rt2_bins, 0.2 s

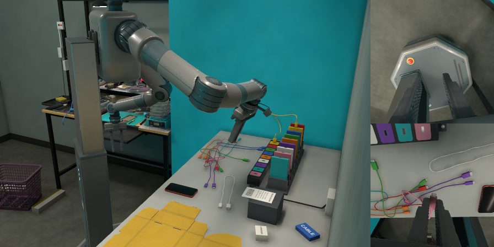R 444 -392 1018, -17 33 -93, -89 -46 0, 12. L 85 328 736, -4 -23 -97, 99 -16 0, 40. Base. Camera -315 -1580 1605, 38 86 -35, 91 -41 0

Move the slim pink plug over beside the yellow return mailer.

0 122 141 164 136 133 132 255 128 128 128 128 128 128 175 128 128 128
